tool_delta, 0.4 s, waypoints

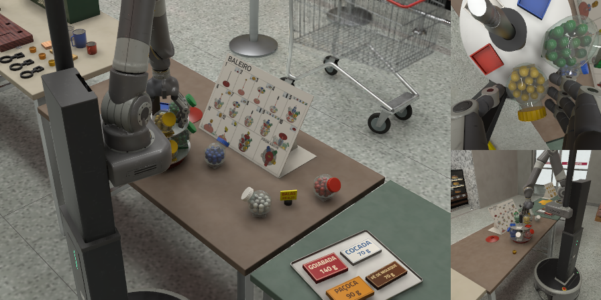R -225 1270 1983, 0 100 -1, 98 0 19, 86, tips 0 -55 176, 30 54 178, 0 54 178, -30 53 178. Base. Camera 1493, -1 58 82, 100 1 0

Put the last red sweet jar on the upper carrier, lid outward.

R497505451500500503505t500497500i500502500m500502500r500503500
